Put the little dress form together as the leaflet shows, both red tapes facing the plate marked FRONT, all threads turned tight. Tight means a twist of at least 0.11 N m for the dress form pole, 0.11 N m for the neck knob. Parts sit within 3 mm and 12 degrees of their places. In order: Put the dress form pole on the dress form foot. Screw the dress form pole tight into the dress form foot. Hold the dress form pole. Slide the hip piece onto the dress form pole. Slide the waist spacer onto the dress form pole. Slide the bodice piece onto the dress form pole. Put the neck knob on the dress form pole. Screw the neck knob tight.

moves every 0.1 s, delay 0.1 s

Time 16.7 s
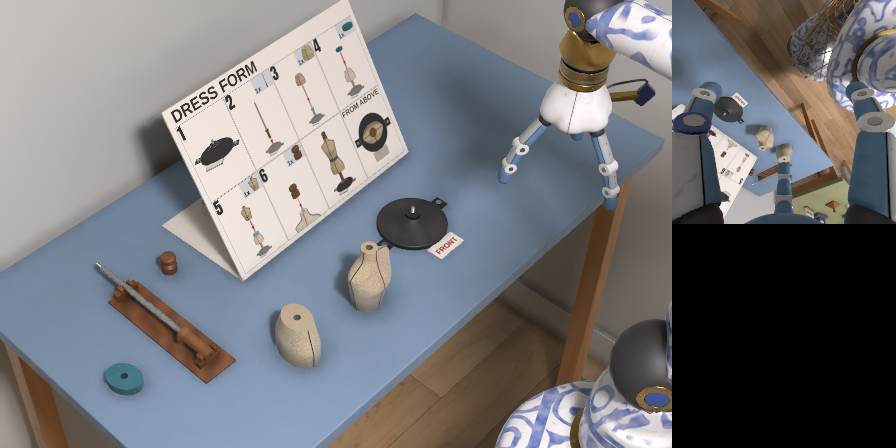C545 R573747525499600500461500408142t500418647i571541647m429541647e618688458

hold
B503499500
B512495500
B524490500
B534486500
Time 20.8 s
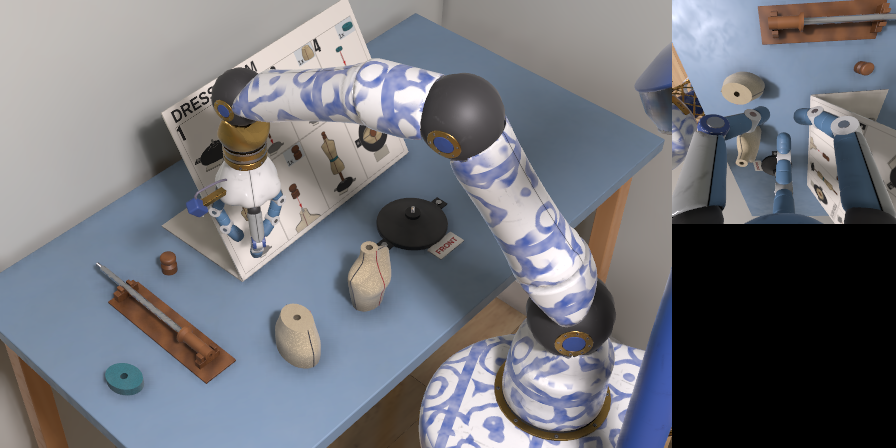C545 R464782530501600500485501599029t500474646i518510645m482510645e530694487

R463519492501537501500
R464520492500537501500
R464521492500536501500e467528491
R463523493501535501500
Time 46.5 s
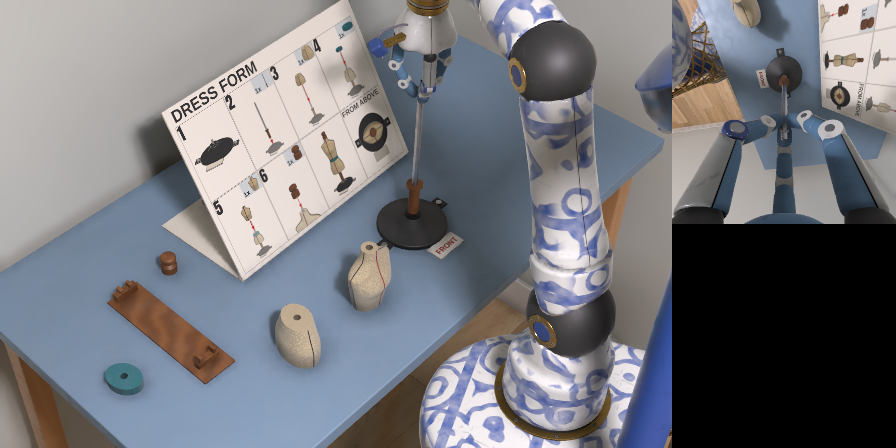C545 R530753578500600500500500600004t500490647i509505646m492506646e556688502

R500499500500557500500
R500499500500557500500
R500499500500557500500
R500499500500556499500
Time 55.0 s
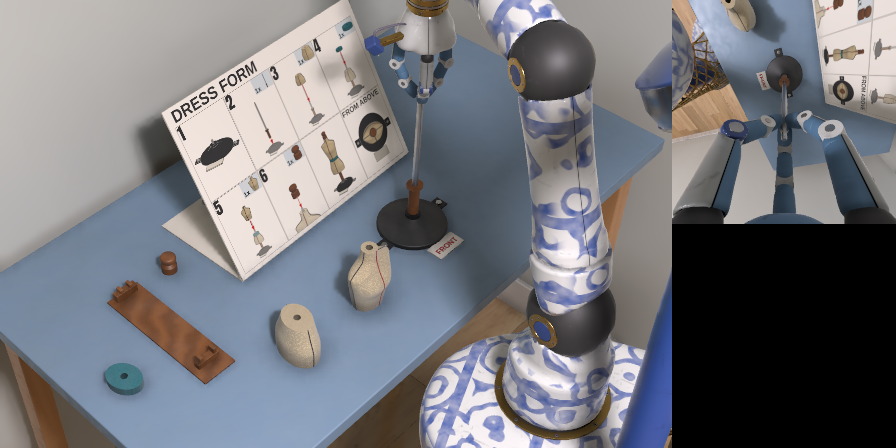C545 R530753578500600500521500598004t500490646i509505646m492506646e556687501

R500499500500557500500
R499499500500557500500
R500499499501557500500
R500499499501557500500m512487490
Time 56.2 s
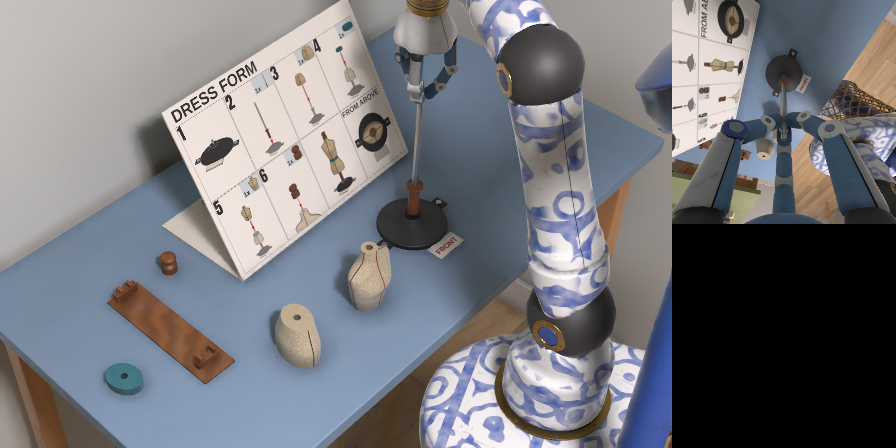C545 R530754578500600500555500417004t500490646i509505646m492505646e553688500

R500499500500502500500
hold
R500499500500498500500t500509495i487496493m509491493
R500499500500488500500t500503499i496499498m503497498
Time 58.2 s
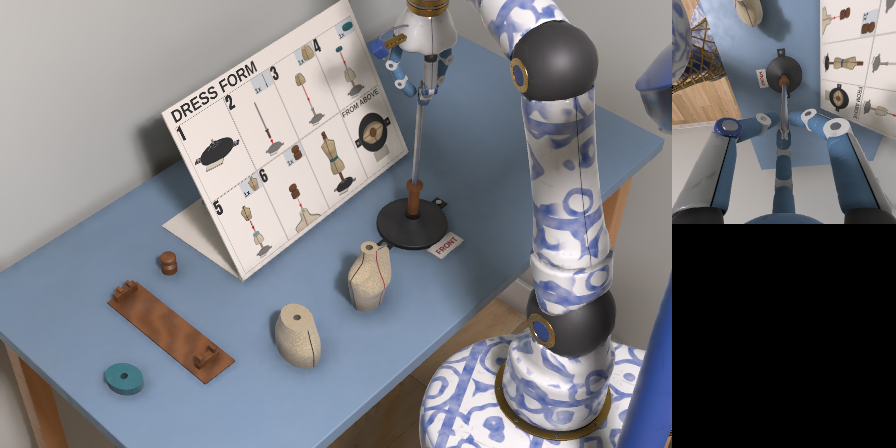C545 R530753578500600500476500597014t500485646i513507646m486507647e557687502

R500500500500443500500
R500500500499443500500
R500500500499443500500
R500500500500444500500
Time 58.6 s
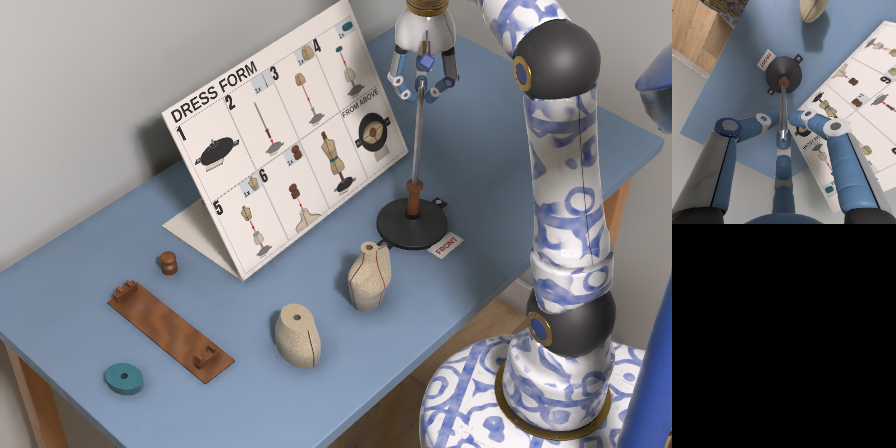C545 R530753578500600500412500548014t500485646i513507646m486507647e558687502

R500500500500443500500
R500500500500443500500
R500500500500444501500
R500499500500443501500
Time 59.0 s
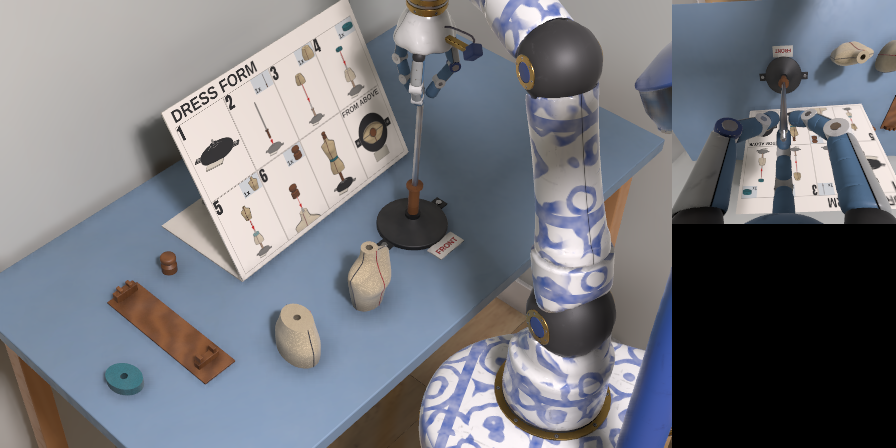C545 R530753578500600500409500458014t500485646i513507646m486507647e559687503

R500499500500443500500
R500500500500443500500
R500500500500443500500
R501500500500443501500
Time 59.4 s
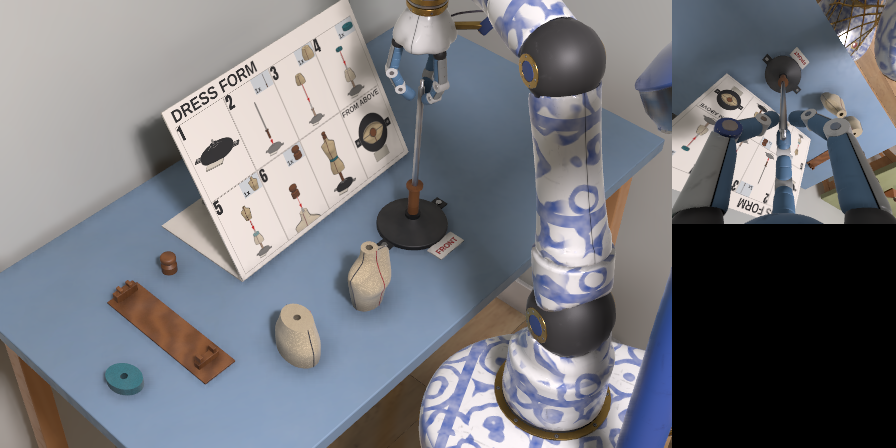C545 R530753578500600500460500408014t500485646i513507646m486507647e559687503

R500500500500447501500
R500500500500466500500
R500500500500487500500
hold
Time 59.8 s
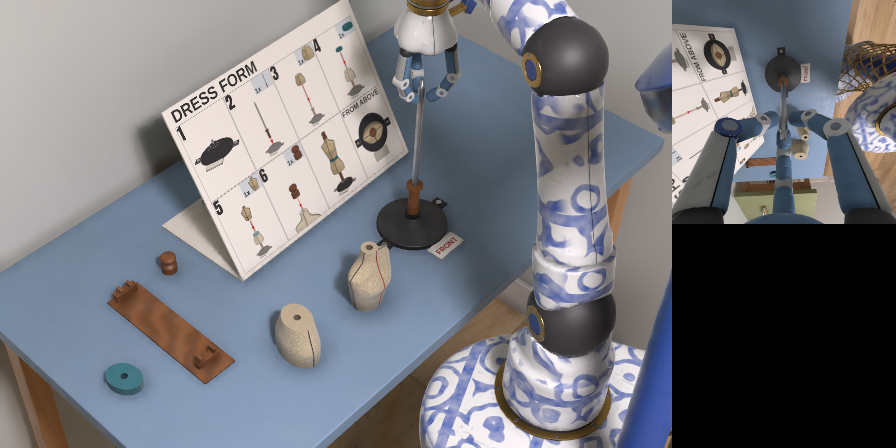C545 R530753578500600500520500402014t500485646i513507646m486507647e560687504

hold
R500499500501501500500t500502501i499500501m503499500
R500499500501502500500t500504501i497498501m505497500
R500500500500503500500t500505500i496498500m505497499
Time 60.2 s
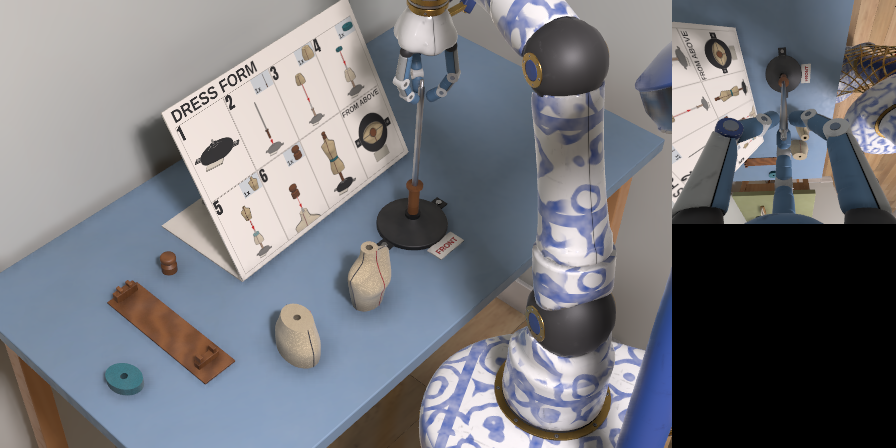C545 R530753578500600501520501402012t500486647i513507647m488507647e560687503

Rt500506500i495497500m505497500
R500500500500502500500t500500499i495497500m501500500
R500500499500504500500t500504498i496497497m505497497
R500500499500513500500t500509495i490495493m511494493
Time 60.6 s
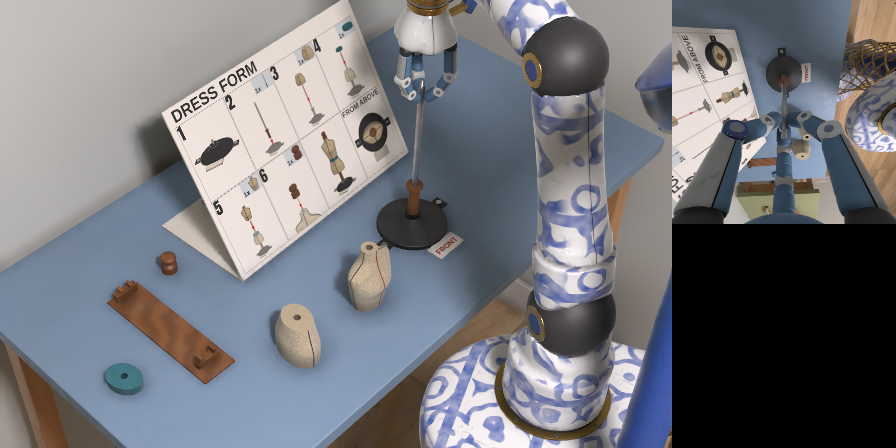C545 R530753578500600500516501401007t500488647i510505648m490506648e560687503

R500500500500523500500t500510495i490495493m512493493
R500500500500538500500
R500500500500550500500t500510495i488494493m511492493
R500499500500555499500i488496493m510492493
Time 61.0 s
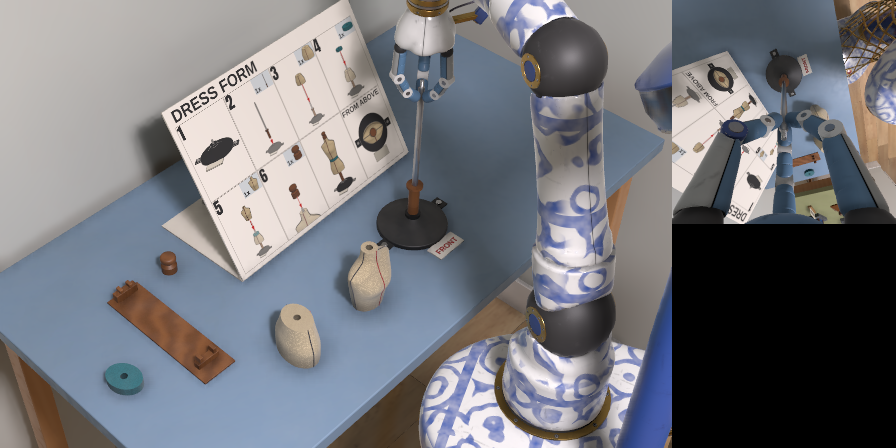C545 R530753578500600501474500403005t500489647i510504646m492506646e560687503

R501499500499556499500i487495492m511491492
R501499499500557500500t500512494i485494491m512490491
R501499499500557500500m513490491
R500499499500557500500i485494491
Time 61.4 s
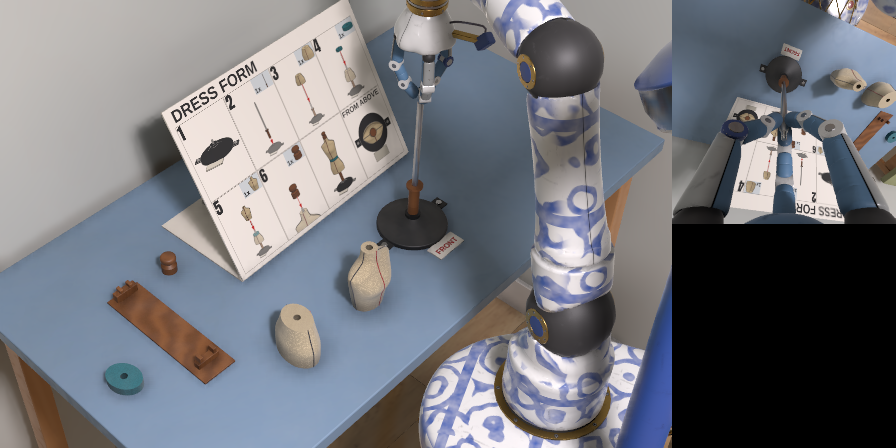C545 R530753578500600501412500453004t500489647i509504646m492505646e559687503

R500499499500557500500m513489490
R500499499500557500500
R500499499500557500500
R500499499500556500500
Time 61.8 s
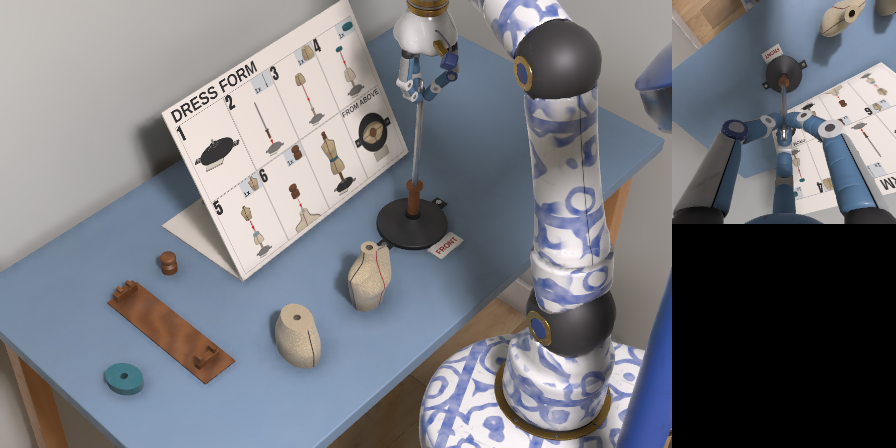C545 R530754578500600500406500533004t500490646i509505646m492505646e558687502

R500499499500556500500
R500499499500556500500
R500499499500557500500
R500499499500557500500
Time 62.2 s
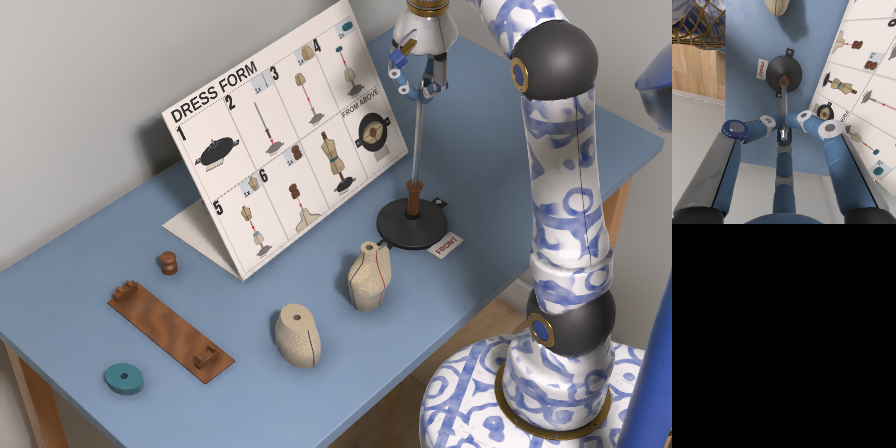C545 R530754578500600501460499592004t500490646i509505646m492506646e557687502

R500499499500557500500
R499499499500557500500
R500499500500557500500
R500499500500557500500i484494491m512488491
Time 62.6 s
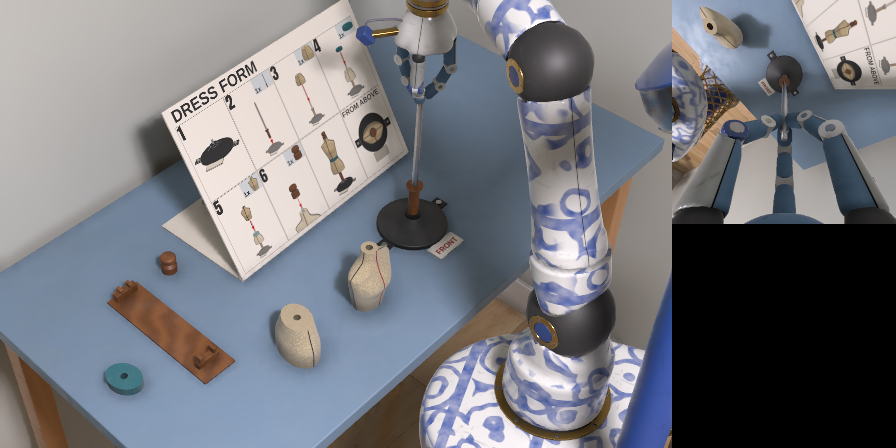C545 R530754578500600500550500587004t500490646i509505646m492506646e555688501

R500499499500557500500
R500499500500557500500
R500499500500557500500
R500499500501557499500
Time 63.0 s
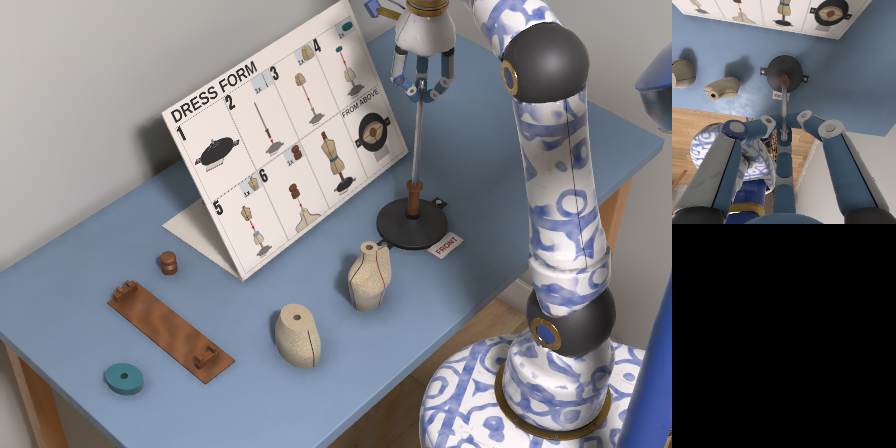C545 R530754578500600500595500532004t500490646i509505646m492505646e554688501

R500499499501557499500e501499499
R500499499500557500500
R500499500500556500500
R500499500500557500500
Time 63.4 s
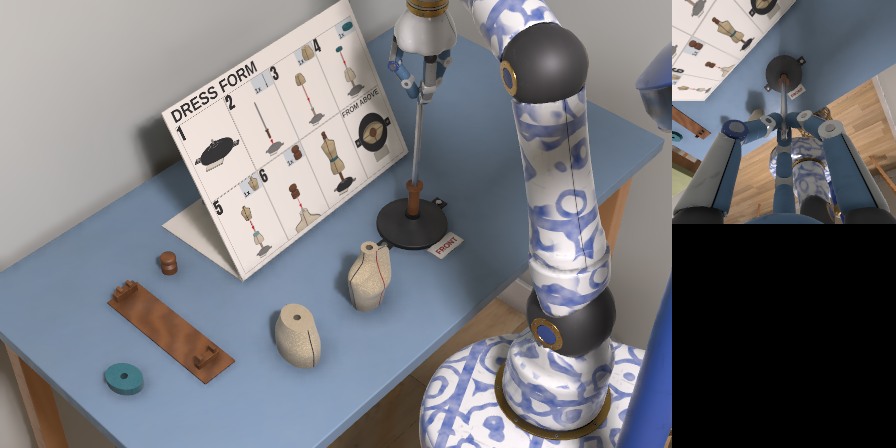C545 R530754578500600500588500452004t500490646i509505646m492505646e554688501

R500499500501553500500
R500499499500534500500
R500499499500513500500i484495491m512487491
hold
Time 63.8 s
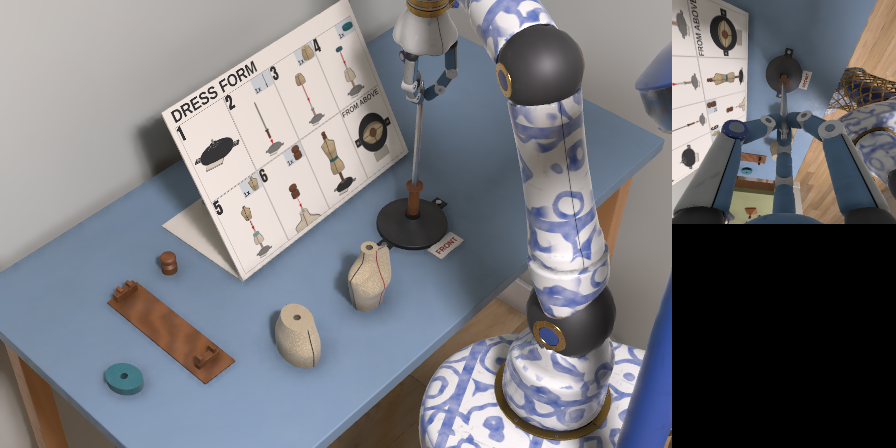C545 R530754578500600500545500411004t500490647i509505646m492505646e553688500

Rt500510495i486496493m510488493
R500499500500498499500t500508496i490497495m508492495
R500499500500488499500t500503498i496499498m503497498
R500499500500476500500t500499500i501500500m500500499
